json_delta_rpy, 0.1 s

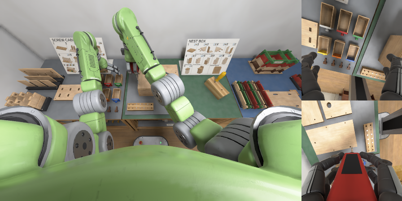R 531 96 310, -1 -2 -100, -99 17 1, 35, tips 18 -24 146, 18 26 146, -18 26 146, -18 -25 145. L 553 313 222, 0 0 -100, 27 -96 0, 126, tips 19 89 137, 18 -89 137, -18 -89 137, -18 89 137. Base. Head 0 65. Camera 97 2 791, 42 0 -91, 0 -100 0

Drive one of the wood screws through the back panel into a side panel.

{"right": {"position": {"x": 1.9, "y": 0.7, "z": -1.2}, "grip": 0.16}}
